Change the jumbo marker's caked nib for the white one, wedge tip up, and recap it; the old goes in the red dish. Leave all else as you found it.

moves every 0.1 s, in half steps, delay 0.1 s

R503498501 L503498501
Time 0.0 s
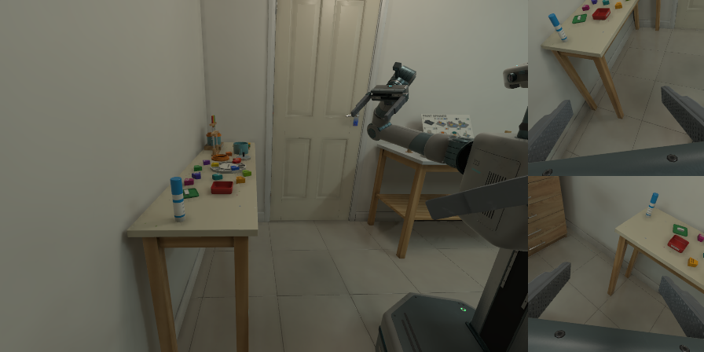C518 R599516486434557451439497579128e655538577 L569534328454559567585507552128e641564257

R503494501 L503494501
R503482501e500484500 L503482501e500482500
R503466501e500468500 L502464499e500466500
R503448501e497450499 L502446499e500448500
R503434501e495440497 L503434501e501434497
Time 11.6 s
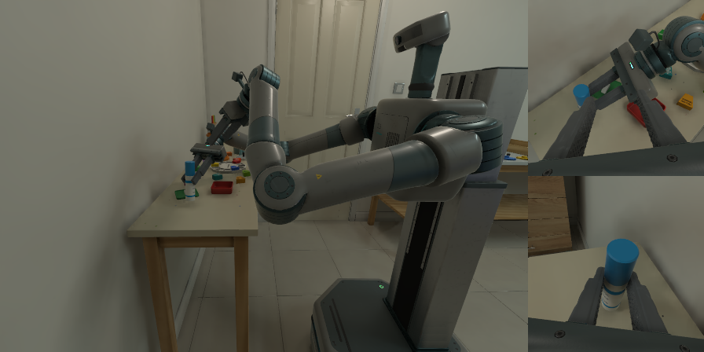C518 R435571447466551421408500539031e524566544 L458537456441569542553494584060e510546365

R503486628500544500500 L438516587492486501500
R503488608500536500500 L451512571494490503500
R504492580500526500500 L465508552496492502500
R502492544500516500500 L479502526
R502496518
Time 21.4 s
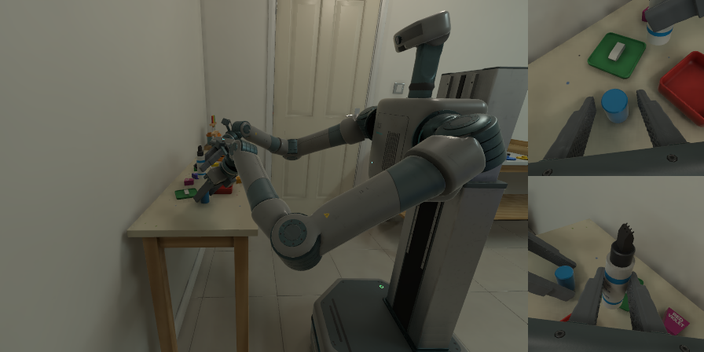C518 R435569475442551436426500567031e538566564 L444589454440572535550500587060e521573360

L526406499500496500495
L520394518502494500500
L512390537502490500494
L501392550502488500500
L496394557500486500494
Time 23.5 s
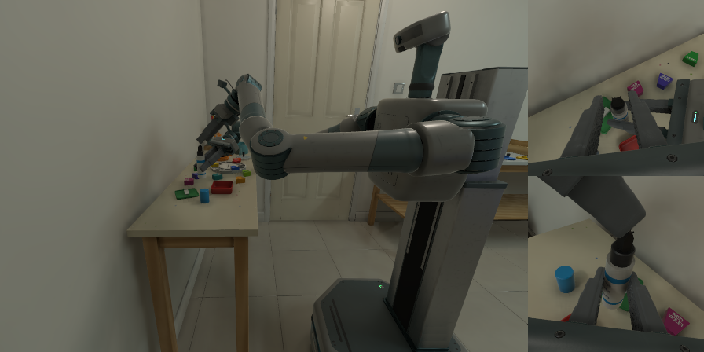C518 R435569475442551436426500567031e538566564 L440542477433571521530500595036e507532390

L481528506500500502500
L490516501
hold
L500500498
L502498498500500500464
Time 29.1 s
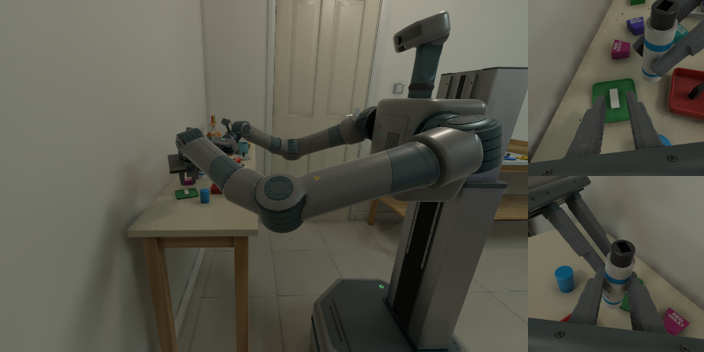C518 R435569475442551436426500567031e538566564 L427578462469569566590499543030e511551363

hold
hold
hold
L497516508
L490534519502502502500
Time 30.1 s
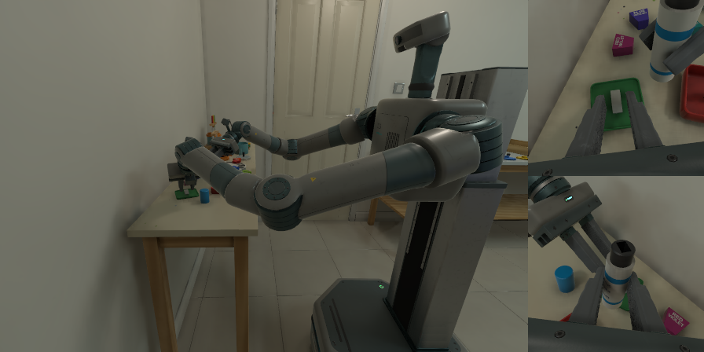C518 R435569475442551436426500567031e538566564 L424587467469568566590500543030e512554370

hold
hold
hold
L502496498500500500470
hold
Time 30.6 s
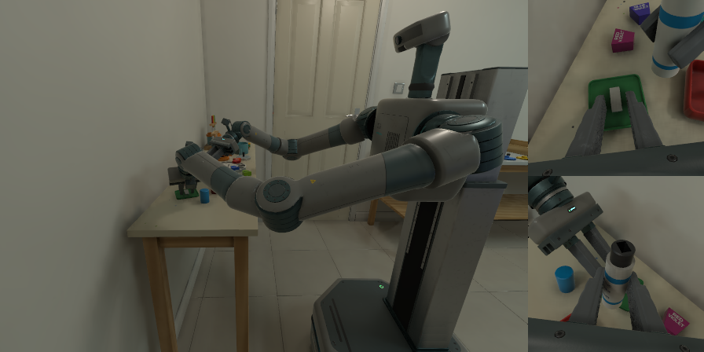C518 R435569475442551436426500567031e538566564 L424590467469568566590500543030e512556370

hold
hold
L502494500
L502472498
L504446498498502502500
L505424493493510507500
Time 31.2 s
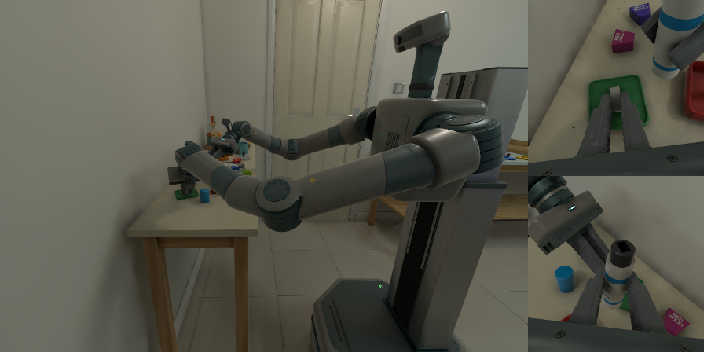C518 R435569475442551436426500567031e538566564 L424589467469568566590500543014e512555371

L509420491487518511500
L511426489482526518500
L511436487478532520500
L511444487476534523500
L511448487476534523500
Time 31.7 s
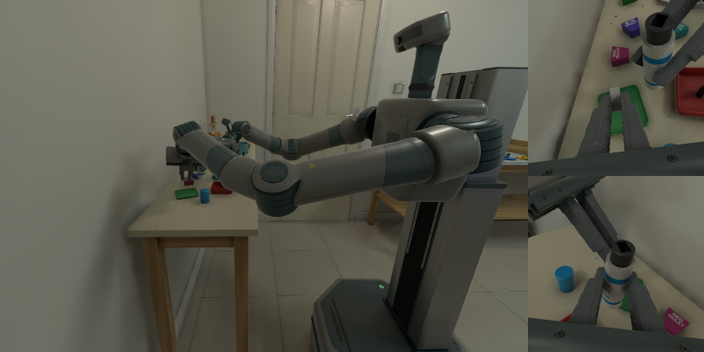C518 R435569475442551436426500567031e538566564 L425574466471572563595512530014e509544370

L511450489476534523500
L513452489476534523500
L513452489476534523500
L511452489476534523500
L511454491476534523500
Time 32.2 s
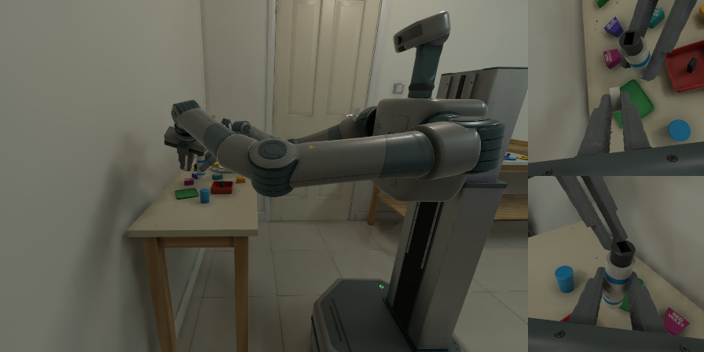C518 R435569475442551436426500567031e538566564 L427564464473578557595531502014e507534371

L511454491476534525500
L511456493476532525500
L511458493474532525500
L510460495474532525500
L512462497476534525500
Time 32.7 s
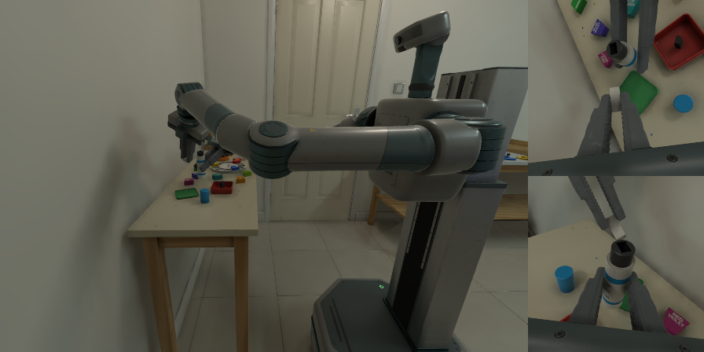C518 R435569475442551436426500567031e538566564 L429555462472583549585545472014e507524372

L512462499476534525500
L512464499476532525500
L512464501476532525500
L510466501476532525500
L510468503476532525500
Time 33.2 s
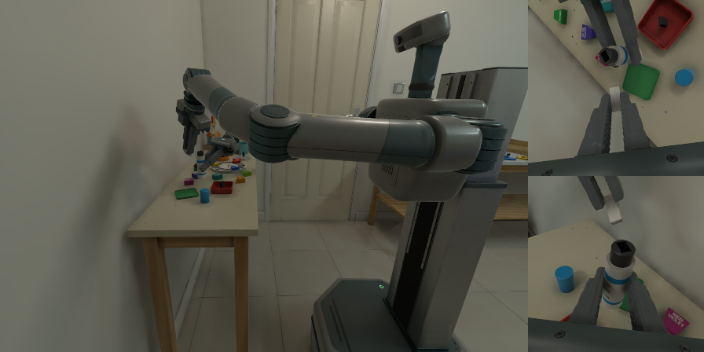C518 R435569475442551436426500567031e538566564 L431547462468585541565551444014e507516374

L511470505476532525500e501482514
L513472507477532527500
L513474509477532527500
L513476511477530527500
L511478513477530527500
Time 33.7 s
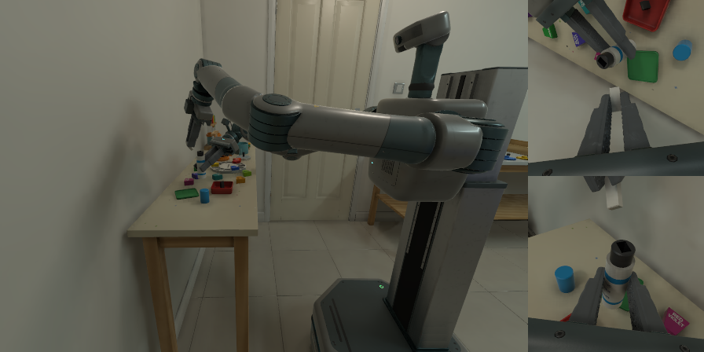C518 R435569475442551436426500567031e538566564 L433541464461585534539550423014e507511375

L512480515477530527500
L514482519477532527500
L514486521477532529500
L514488523477532529500
L515492525479530528500
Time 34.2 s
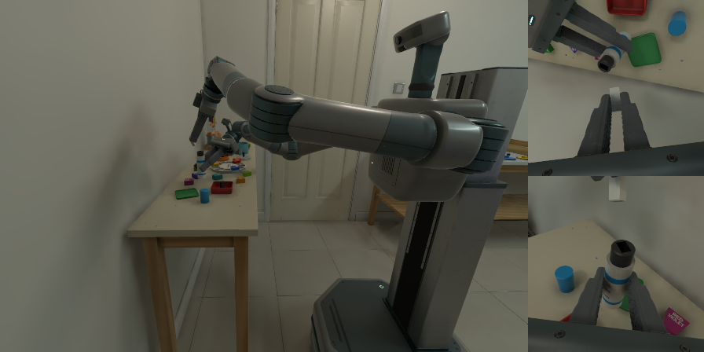C518 R435569475442551436426500567031e538566564 L435538468451582530511539409014e508507376

L515492529479530528500
L515494529479530528500
L517496528479530528500
L515508525480526524500
L512518521484522520500
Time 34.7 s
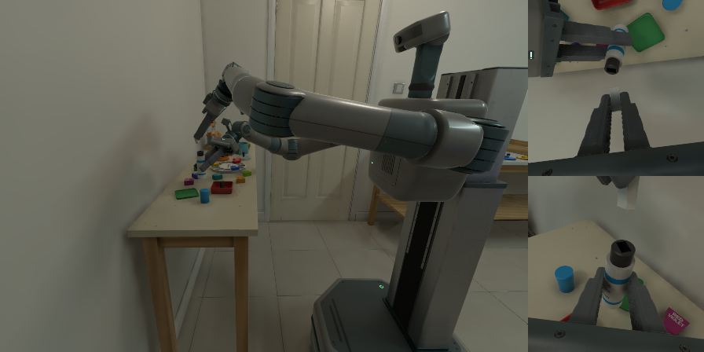C518 R435569475442551436426500567031e538566564 L437537474441575529482523404014e508505377

L507532513491514513500
L505536506
L502528498
hold
hold
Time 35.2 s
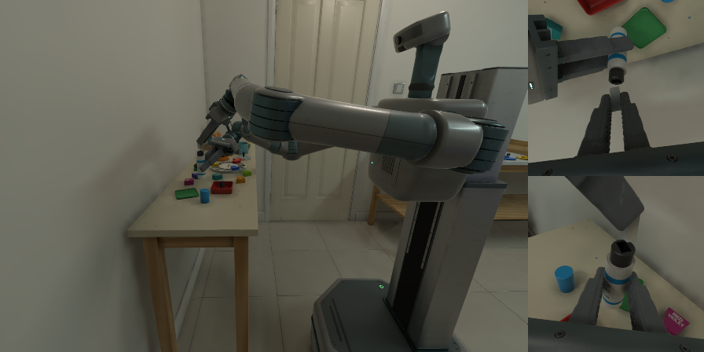C518 R435569475442551436426500567031e538566564 L439543477437572530471514405014e507508377

hold
L504504498498500496500
L504508496497500494500
L502510496
L502510498
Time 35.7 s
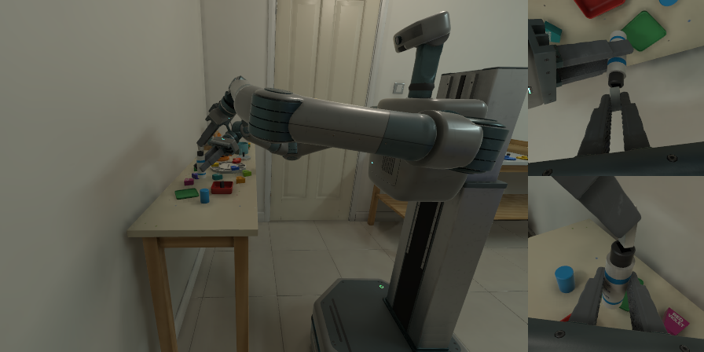C518 R435569475442551436426500567031e538566564 L439544476438573529471514405014e507508377

L502506498
L502502496
L502500496498500500500
L502500496494500501500
L504502498488500503500
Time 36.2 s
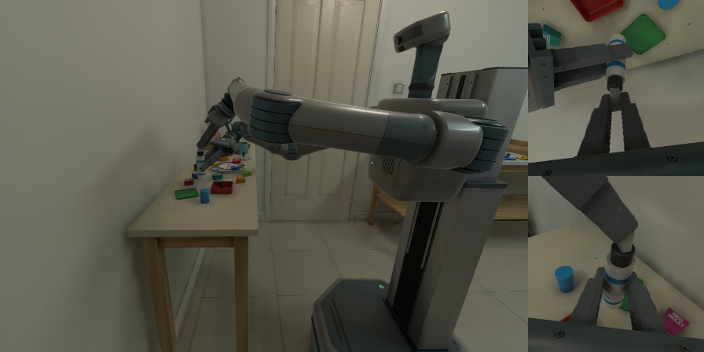C518 R435569475442551436426500567031e538566564 L439546476439574529471514405014e507509377

L504504502483500506500
L504508502481500506500
L504510502484500506500
L502512500490500503500
L502512498
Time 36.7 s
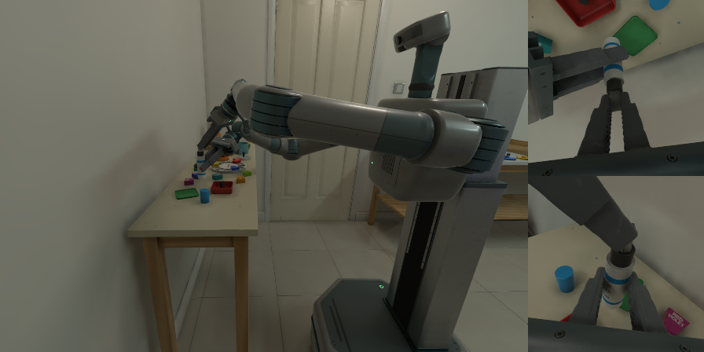C518 R435569475442551436426500567031e538566564 L439547477437575521471502404014e508506382

L502510498
L504510498
L504506500
hold
hold
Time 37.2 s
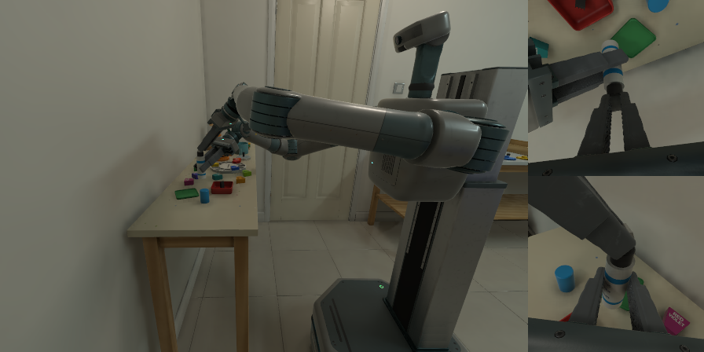C518 R435569475442551437426500567031e538566564 L439550477436574519471500404014e507507383

L504502498500500500522
hold
L502500498
hold
L504494498
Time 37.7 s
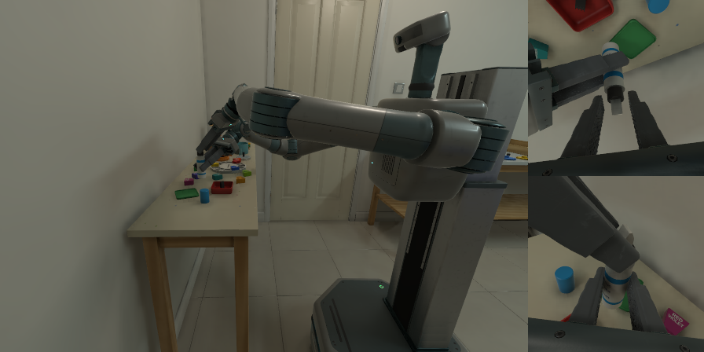C518 R435568475442551436426500567031e538566564 L439550477436574519471500404036e507507383

L514478495
L527464489500502500505
L537472470500506500500
L543498449500508502507
L537538434502512502500e499540412
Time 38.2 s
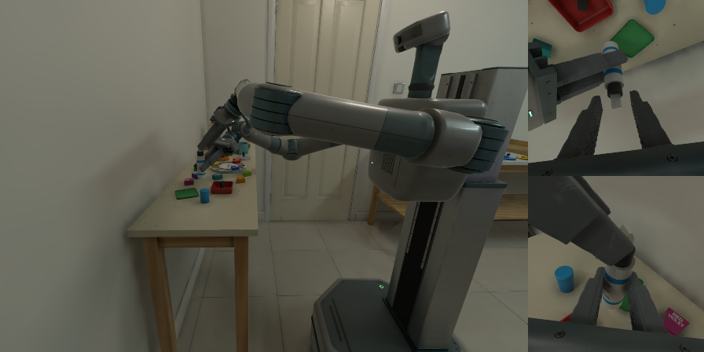C518 R435569475442551436426500567031e538566564 L442546475436574520470500405041e508505380

L529572427502514502506
L523590425502516502500
L523596427500518502505
L523594427500516502500
L523590431500516502500
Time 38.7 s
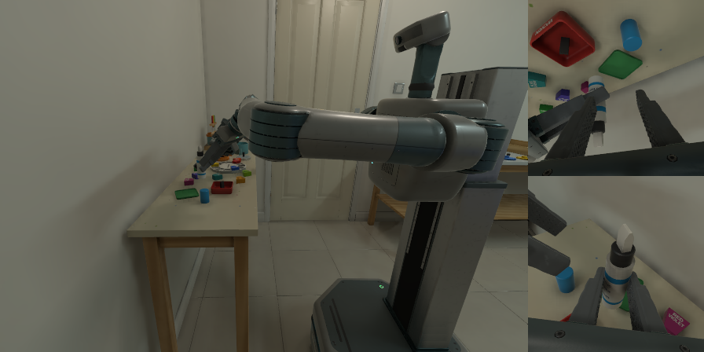C518 R435569475442551436426500567031e538566564 L448560461437573527460500408058e509515359

L518574444500512502500
L514556456500510502500
L509530475
L505512487500502500503
hold
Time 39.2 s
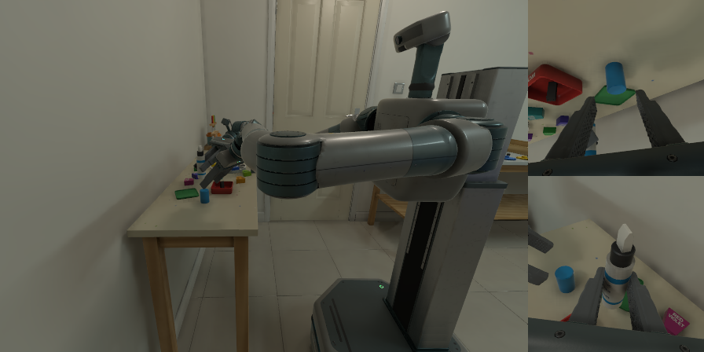C518 R435569475442551436426500567031e538566564 L451575450438572533452499412058e512526345

L502498500500500500500
hold
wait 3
L492518505
L481540510502500500500
L471558515
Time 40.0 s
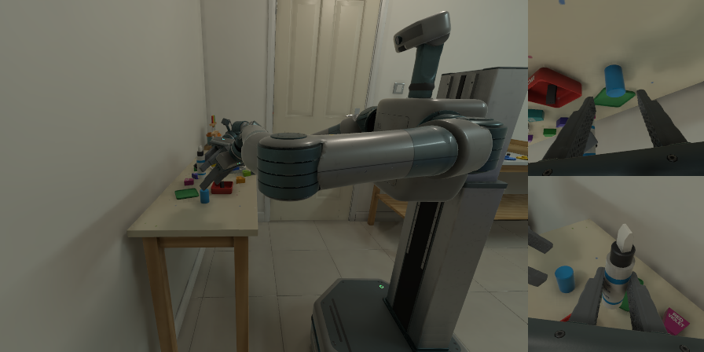C518 R435568475442551436426500567031e538566564 L451576449438572533452499412061e513526345

R502498498 L465558516
L469550515
L475540515
L485524510
hold
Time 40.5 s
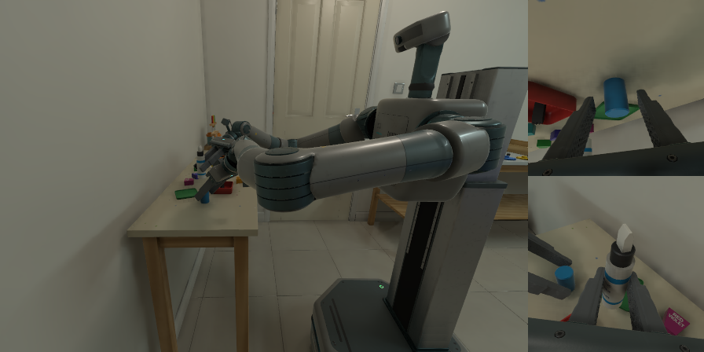C518 R435569475442551436426500567031e538566564 L445588453439572533452500412061e511534349

L500502500
L502500498500500500460
L502498498500500500460
L502498498500500500460
L502498500500500502468
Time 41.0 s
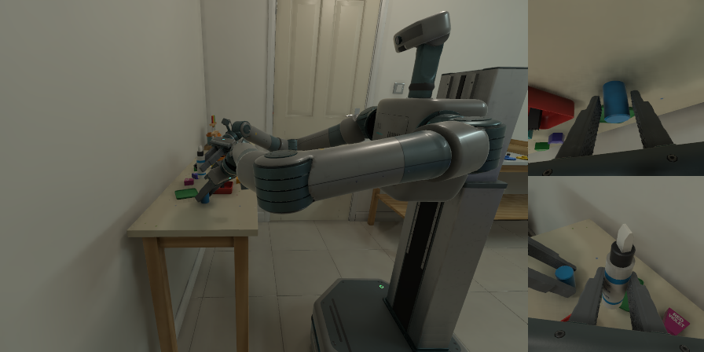C518 R435569474442551436426500567031e538566564 L443590454439572533452500412032e511535350

L502494500
L504474500
L504448500
L509420505500500498500
L515402513500498498500
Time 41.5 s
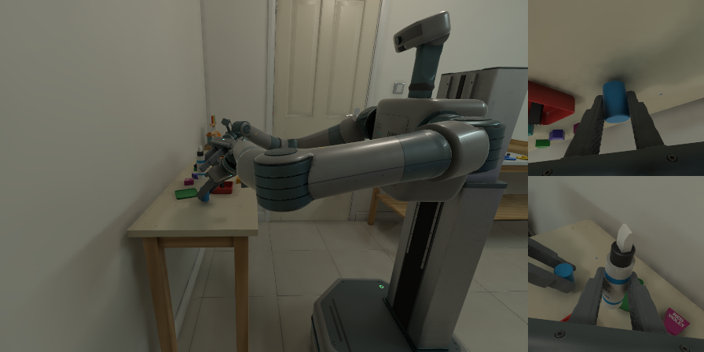C518 R435569475442551436426500567031e538566564 L444586454438571533452500412032e511533350

L525390524498496496500
L532384533498494496500
L528380539495494494500
L523380544495494494500
L507382550495492494500
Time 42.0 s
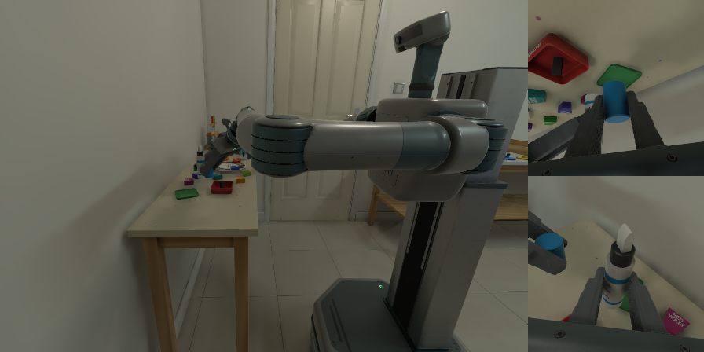C518 R435569475442551436426500567031e538566564 L448564459439573531455500411032e509518356

L494386555497492494500
L470398559497490494500
L448412562499490494500
L432438559499490494500
L429466552500490496500
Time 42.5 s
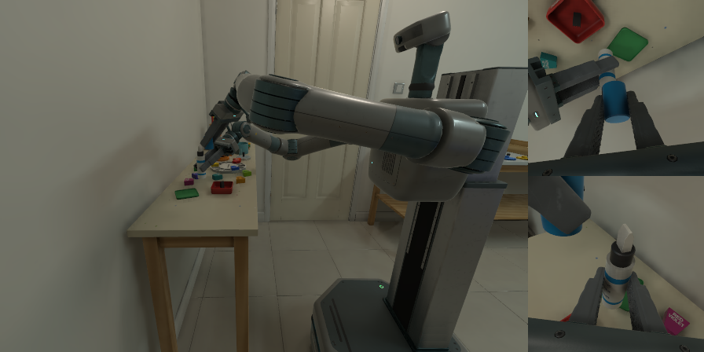C518 R435569475442551437426500568031e538566564 L444541471441577525460499408032e509501374

L449504533
L471532515
L490546501
L500542498
L502526498
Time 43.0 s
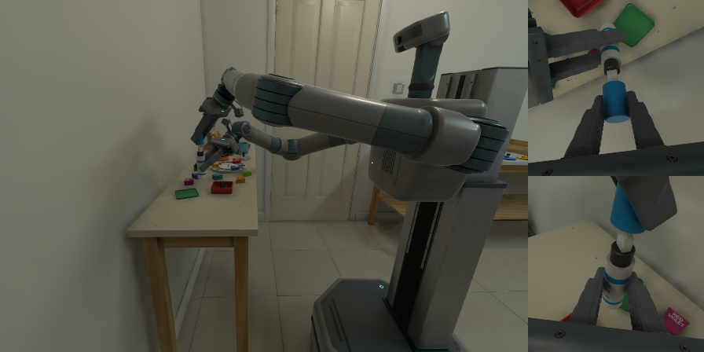C518 R435569475442551436426500567031e538566564 L434542479442578522465500406032e509502387

hold
hold
hold
hold
L504506498502500498500
L504510498
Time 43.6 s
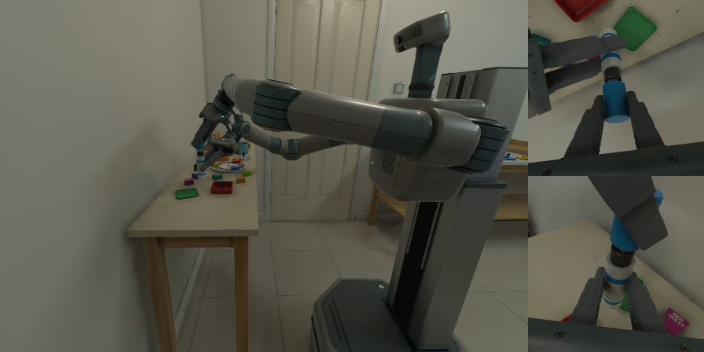C518 R435569475442551436426500567031e538566564 L434545479442578522464500407032e508504386

L504512498
L502510498500500498500
L504506498
L506502497500500500500
L508500497502500504500
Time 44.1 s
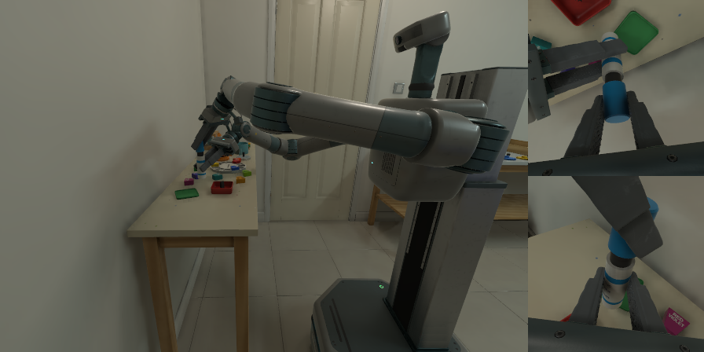C518 R435569475442551436426500567031e538566564 L434548479443579522464501407032e508505386

L508502497503500506500
L506504497503500510500
L504506498505500512500
L504508498505500512500
L504512498505500510500
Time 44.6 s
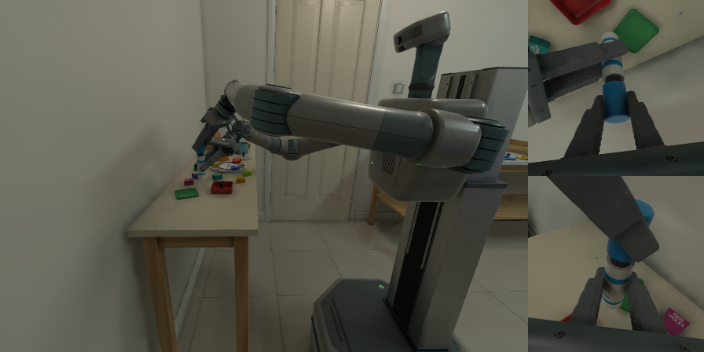C518 R435569475442551436426500567031e538566564 L435549478439575524465500406032e508506384

L502516498
L502524498
L502530498
L504536498
L504542498
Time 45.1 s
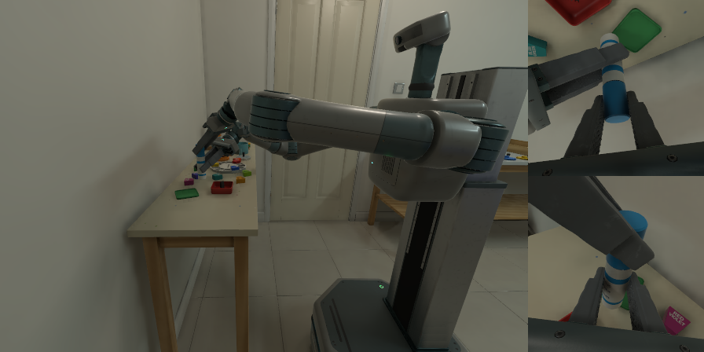C518 R435570475442552437426500567031e538566564 L435552478435572525465501406032e507509381

L504548498
L504546500
L504544500
L504536500
L504530500
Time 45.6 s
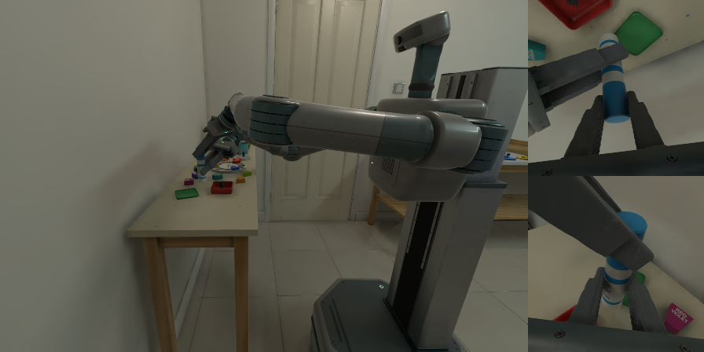C518 R435573475443553437426500567031e538567564 L435555478434571526465501406032e507511380

L504514500
L504500500
L504488500
L504480500
L504480500
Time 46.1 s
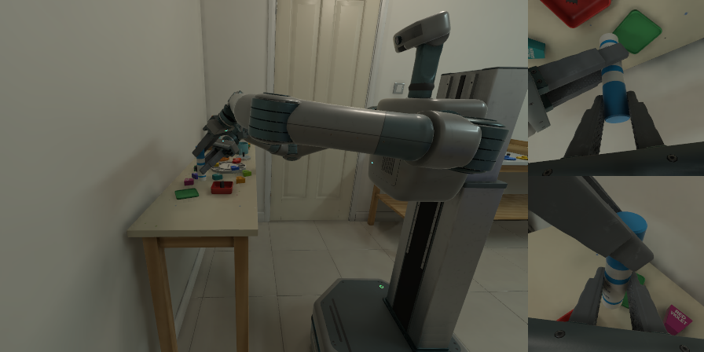C518 R435570474443552437426500567031e538566564 L435553478434571525465501406032e507510381

L504486500e501500506
L504492500e499508508
hold
hold
hold
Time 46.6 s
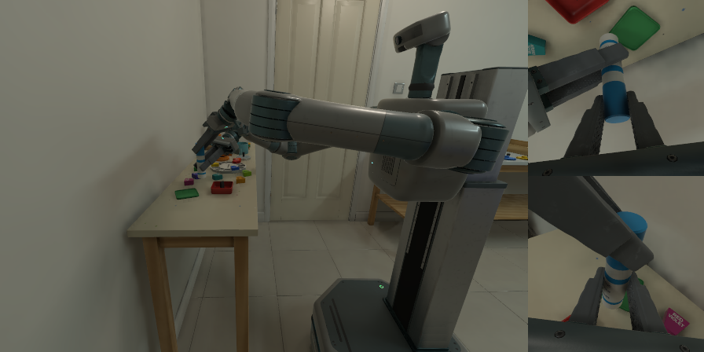C518 R435568475443552436426501567031e537565564 L435551478434571525465500406032e507509381

L504494498502500498530
hold
hold
hold
L506494495
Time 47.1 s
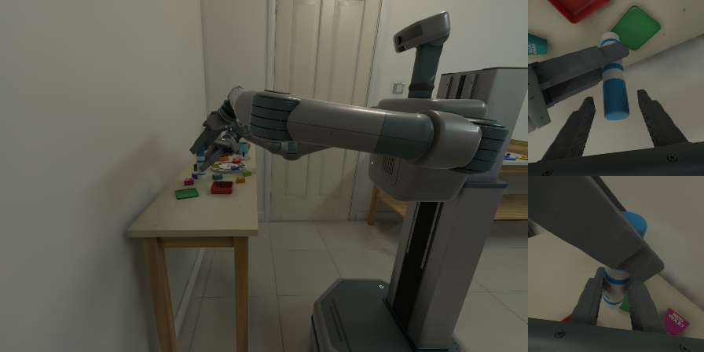C518 R435568475442551436426500567031e538566564 L435551478435572525464501407062e507509381

L517478492
L535456486
L556430478500502500503
R500496496500498502500 L574414474500504500509
R488494479496492504500 L586404471500508500500
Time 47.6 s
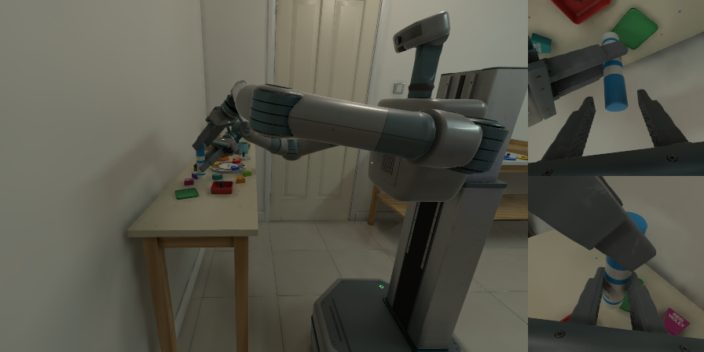C518 R435569475442551436426500567031e538566564 L439545477435572525464501407063e508505378

R471494457493484507500 L594406472500510498506
R458492428489474509500 L596410472500512498500
R450494405487466511500 L594414474500514498503
R458494386489458511500 L580428478500512500500
R471494374491456511500 L560446482500510500500
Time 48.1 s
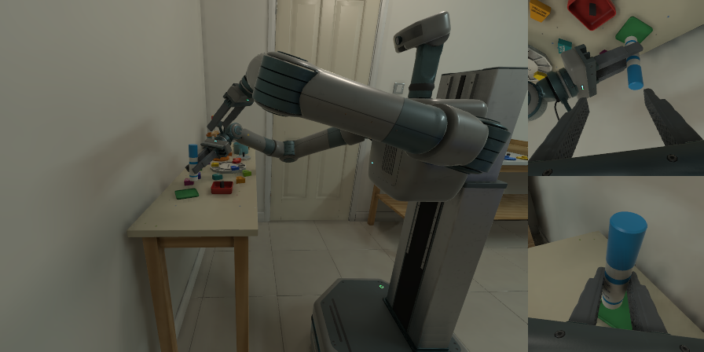C518 R428568465449545426417500556031e531567555 L458526471437572530458501409080e511493368

R490498366497454506500 L537468490
R508500362502454504500
R526502361508454499500
R540504363512456497500
R551508370516460496500
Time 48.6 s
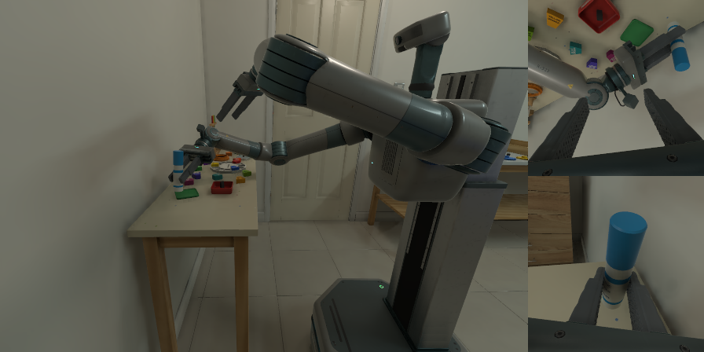C518 R426568437476541412403498525031e517563530 L466519469439572533454501411080e513488365

R552516382516462496500
R541526413514472497500
R525534449
R512530481504494500500
hold
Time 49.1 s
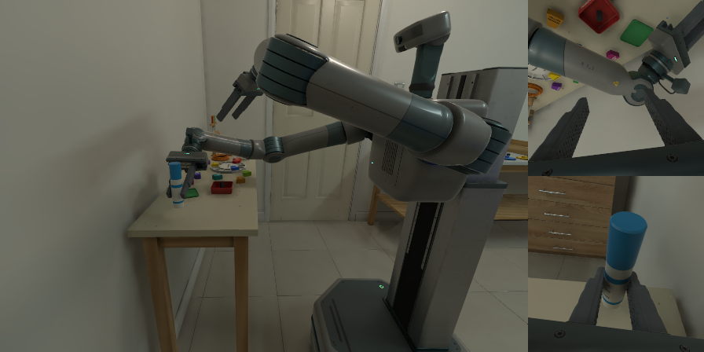C518 R434573414499550413400500501031e510555510 L466519469439572533454501411080e513488365

R504502500
hold
hold
R502518500
R502538502502500498500
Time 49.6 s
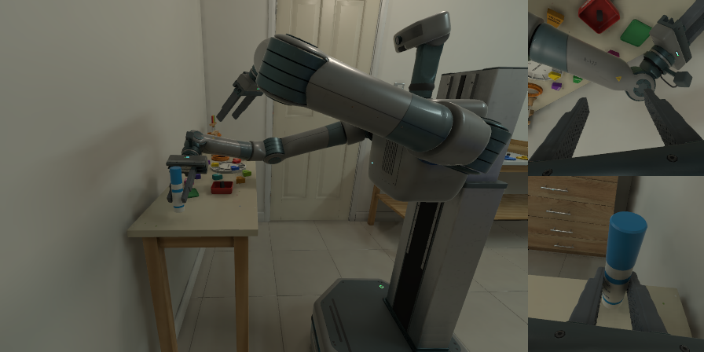C518 R435575413500550414400499500031e511556509 L466519469439572533454501411080e513488365

R502548500
R502540500502500498540
R502524500500500500540
R502510502500500500530
hold
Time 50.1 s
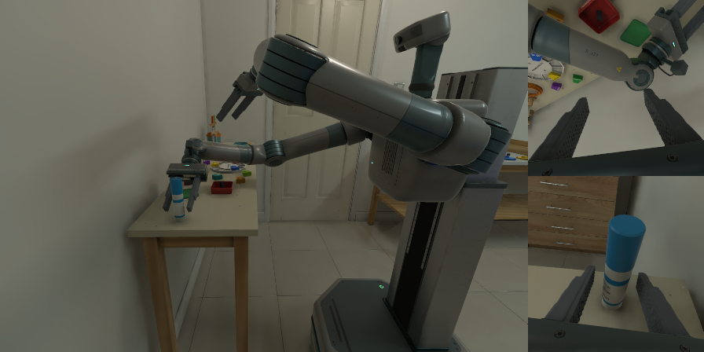C518 R435583413501551414400501500071e511558507 L466519469439572533454501411080e513488365

hold
hold
R502496504
R504484522
R502470544500500502503
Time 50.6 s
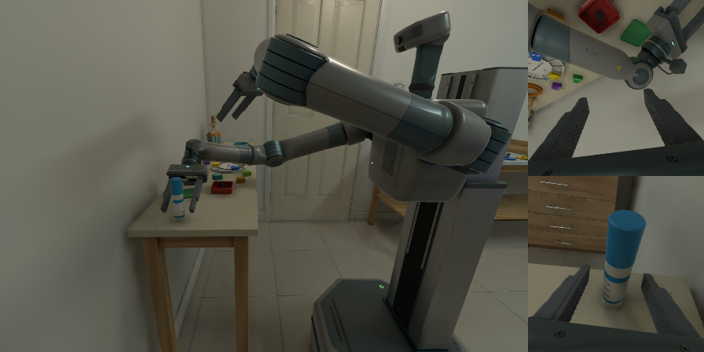C518 R435584414501551414400501500075e512559507 L466519469439572533454501411080e513488365

R503448570
R503428586500500500508
R501412588e497466551
R502406582500500500504
R504420562
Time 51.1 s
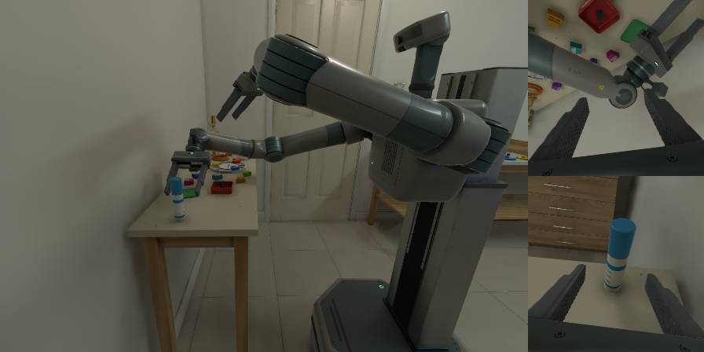C518 R435573428500551414400500500086e512555518 L466519469439572533454501411080e513488365

R503438546
R503462526
hold
hold
hold
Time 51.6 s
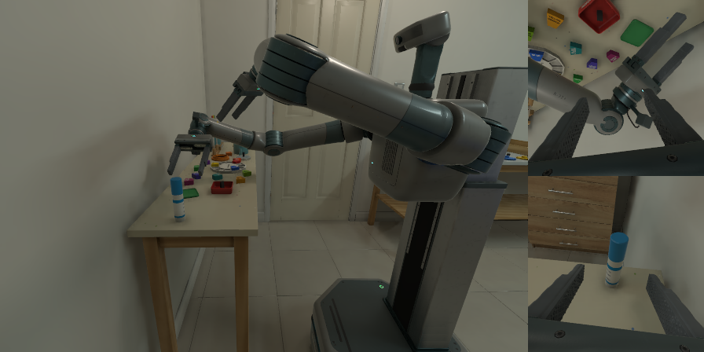C518 R435561437500551414400500500090e511550524 L466519469439572533454501411080e513488364

hold
hold
hold
hold
hold
